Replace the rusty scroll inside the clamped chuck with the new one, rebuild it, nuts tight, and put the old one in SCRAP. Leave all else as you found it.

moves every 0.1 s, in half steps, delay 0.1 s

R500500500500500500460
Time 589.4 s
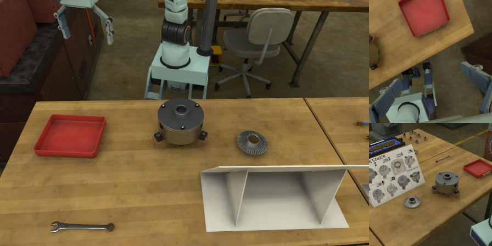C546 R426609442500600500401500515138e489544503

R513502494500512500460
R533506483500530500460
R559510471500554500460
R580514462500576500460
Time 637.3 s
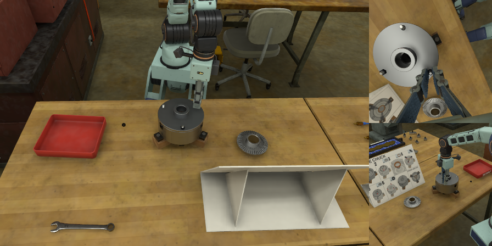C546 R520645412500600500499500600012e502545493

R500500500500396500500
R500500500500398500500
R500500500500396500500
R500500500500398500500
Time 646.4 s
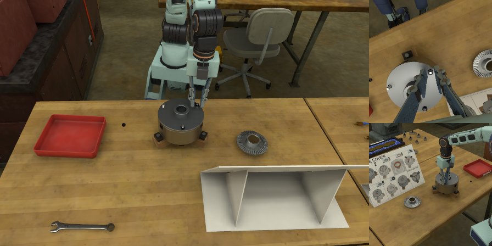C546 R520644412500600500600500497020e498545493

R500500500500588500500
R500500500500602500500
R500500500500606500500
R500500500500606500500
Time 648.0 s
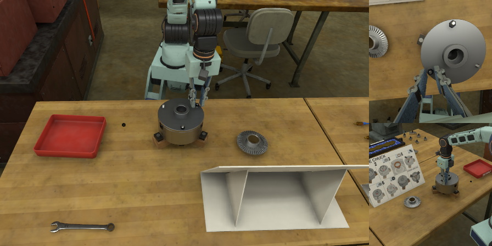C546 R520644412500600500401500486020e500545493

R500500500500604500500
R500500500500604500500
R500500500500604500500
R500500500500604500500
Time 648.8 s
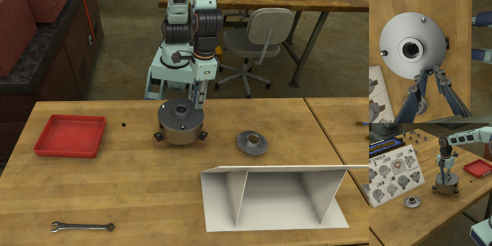C546 R520644412500600500496500600020e502545494

R500500500500604500500
R500500500500606500500
R500502500500598500488
R500500500500558500500
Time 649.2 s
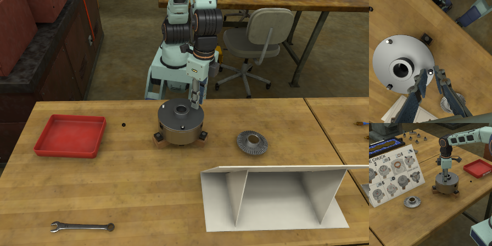C546 R520644412500600500560500580020e502545494

R500500500500510500500
R500500500500456500500
R500500500500416500500
R500500500500398500500
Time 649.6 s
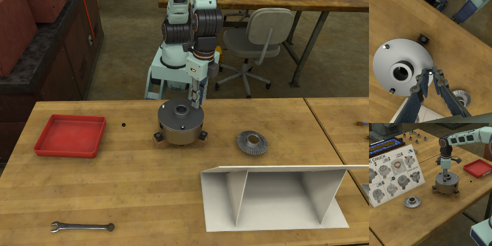C546 R520644412500600500555500583012e503545494

R500500500500396500495
R500500500500396500500
R500500500500396500500
R500500500500396500500
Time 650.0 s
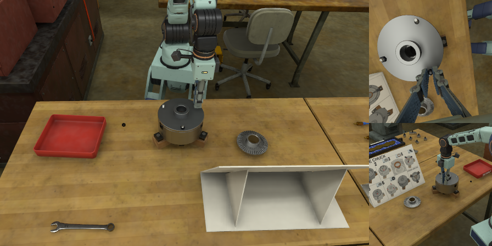C546 R520644412500600500480500598012e502545494

R500500500500396500500
R500500500500398500500
R500500500498396501500
R500500500498396501500
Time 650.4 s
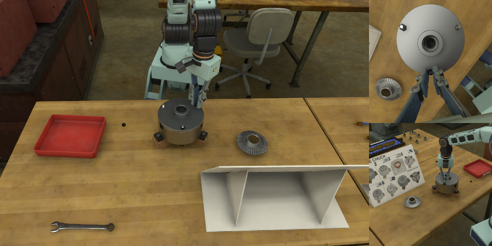C546 R520644412500600500417500556012e501545493

R500500500500396500500
R500500500501396502500
R500500500501396502500
R500500500500394500500
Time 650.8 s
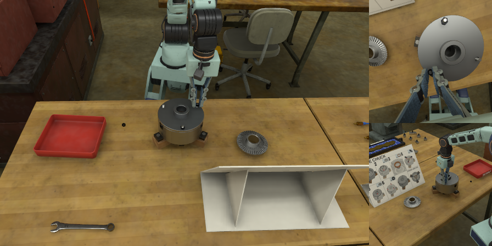C546 R520644412500600500404500472012e500545493

R500500500500396500500
R500500500498398501500
R500500500498398501500
R500500500500396500500
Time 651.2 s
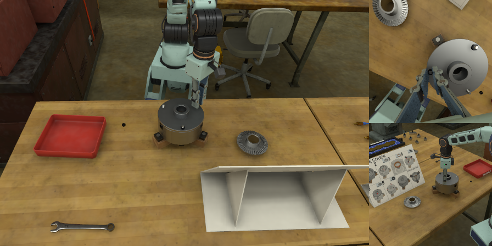C546 R520644412500600500443500418012e500545493

R500500500500394500500
R500500500500396500500
R500500500498396501500
R500500500498396501500
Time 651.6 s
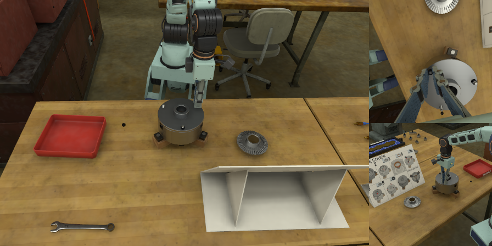C546 R520644412500600500518500402012e499545493

R500500500500396500500
R500500500500398500500
R500500500500396500500
R500500500500396500500
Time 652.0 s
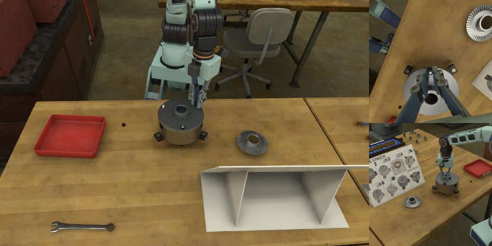C546 R520644412500600500582500442012e498545493

R500500500500404500510
R500500500500438500508
R500500500500474500500
hold
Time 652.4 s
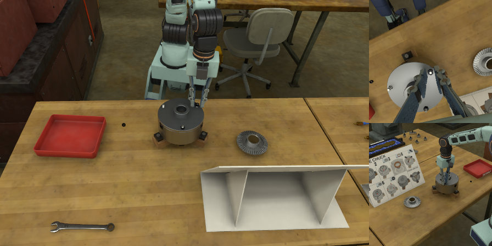C546 R520644412500600500600500497020e498546492

hold
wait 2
R500500500500546500500
R500500500500592500500
R500500500500608500500
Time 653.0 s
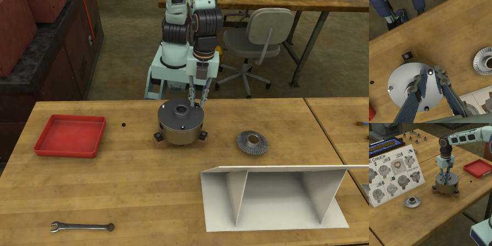C546 R520644412500600500599500483020e498546492

R500500500500610500500
R500500500500610500500
R500500500500612500500
R500500500500612500500
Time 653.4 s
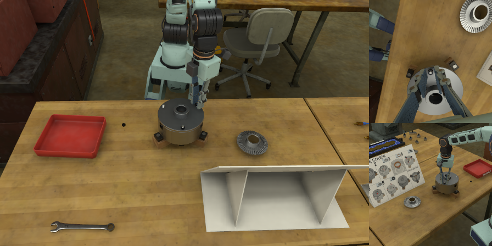C546 R520644412500600500555500416020e499545493

R500500500500612500500
R500500500500610500500
R500500500500610500500
R500500500500612500500
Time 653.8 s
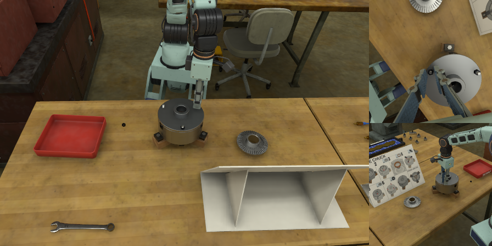C546 R520644412500600500465500406020e500545493

R500500500500612500500
R500500500502612499500
R500500500502612499500
R500500500500610500500
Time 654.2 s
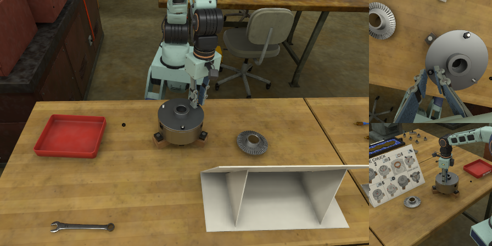C546 R520644412500600500407500463020e500545493

R500500500500612500500
R500500500499612498500
R500500500500612500500
R500500500500612500500
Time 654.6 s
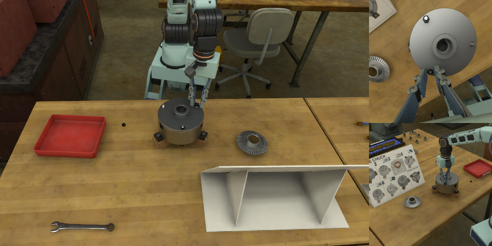C546 R520644412500600500410500544020e501545493

R500500500500610500500
R500500500500610500500
R500500500500612500500
R500500500500610500500
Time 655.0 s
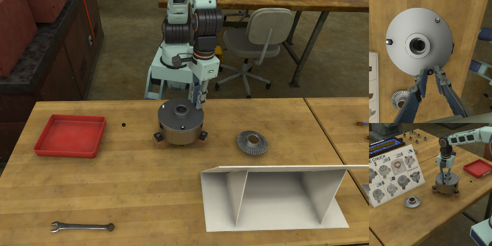C546 R520644412500600500463500593020e502545494

R500500500500612500500
R500500500499610498500
R500500500499602498488
R500500500500564500500
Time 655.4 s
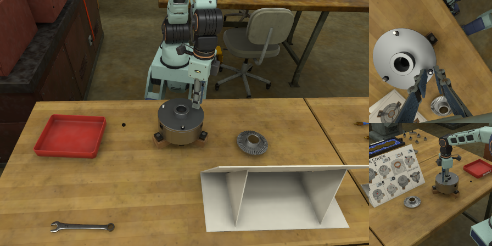C546 R520644412500600500552500585020e502545494

R500500500500512500500
R500500500500456500500
R500500500500414500500
R500500500500396500495
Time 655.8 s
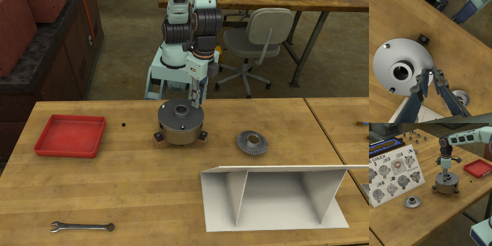C546 R520644412500600500555500583012e502545494

R500500500500392500500
R500500500500392500500
R500500500500394500500
R500500500498394501500
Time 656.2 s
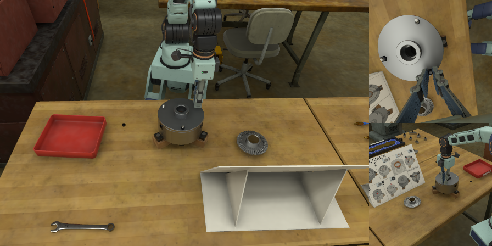C546 R520644412501600500470500595012e502545494

R500500500498392501500
R500500500501392502500
R500500500501394502500
R500500500500394500500
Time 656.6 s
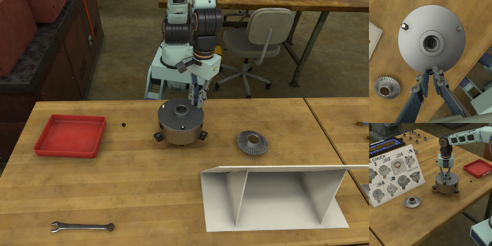C546 R520644412500600500415500553012e501545493

R500500500500392500500
R500500500498394501500
R498500501500394500500
R498500501500394500500
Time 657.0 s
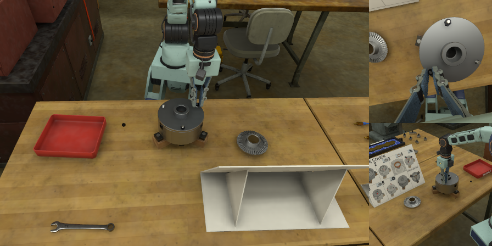C546 R520644412500600500403500476012e500545493

R498500501500394500500
R500500500498392501500
R500500500498394501500
R500500500498392501500
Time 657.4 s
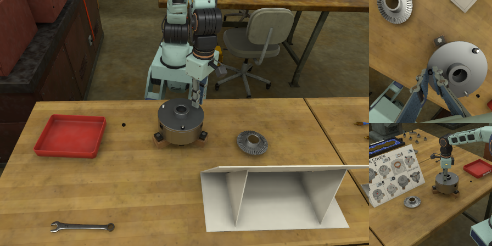C546 R520644412500600500450500414012e500545493

R498500501501394502500
R498500501500394500500
R498500501500394500500
R500500500498394501500
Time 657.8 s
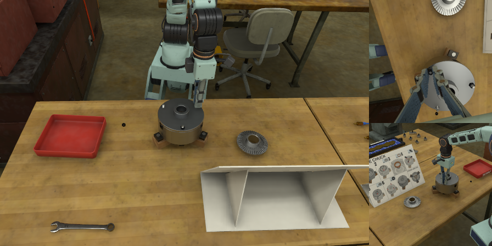C546 R520644412500600500528500404012e499545493

R500500500498392501500
R500500500500394500500
R500500500500402500500
R500498500500438500500
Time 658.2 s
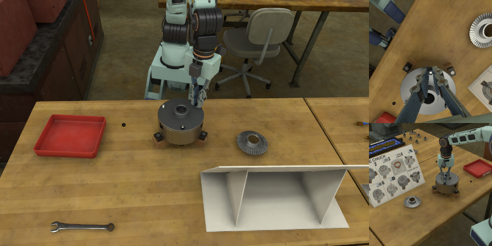C546 R520644412500600500592500461012e498545493

R500496500500476500500
hold
hold
hold
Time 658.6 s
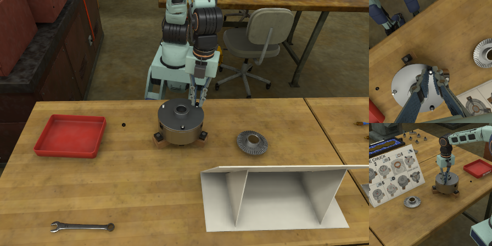C546 R520643412500600500598500479012e498545493

hold
Re492500499
Re483500496
Re481502495
Re481502495
